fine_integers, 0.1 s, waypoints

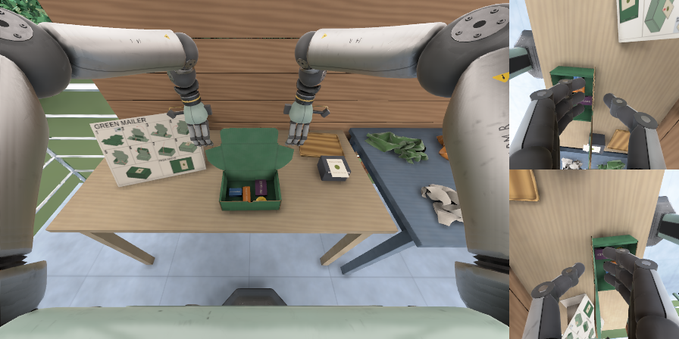R 657 -148 1045, -5 8 -100, -100 0 5, 28, tips 0 -24 145, 23 22 147, 0 22 146, -23 23 147. L 656 188 1043, -5 -9 -99, 100 0 -5, 28, tips 0 24 145, 23 -22 147, 0 -22 147, -23 -22 147. Base. Head 0 49. Camera 135 0 1462, 66 0 -75, 0 -100 0
65713,-14783,104541,-22042,21986,1424,2761,0,-2360,14511,2303,2173,14681,0,2171,14642,-2303,2250,14704,65597,18811,104293,21954,22020,-1607,2796,0,2366,14474,2303,-2197,14664,0,-2200,14684,-2303,-2208,14656,0,0,0,-12,8506

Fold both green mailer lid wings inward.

65884,-14166,99946,-21946,22083,1427,2792,0,-2371,14549,2303,2182,14688,0,2165,14690,-2303,2241,14710,65622,18373,99655,21896,22169,-1754,2771,0,2409,14506,2303,-2157,14677,0,-2233,14693,-2303,-2241,14665,8,6,-4,-156,8606
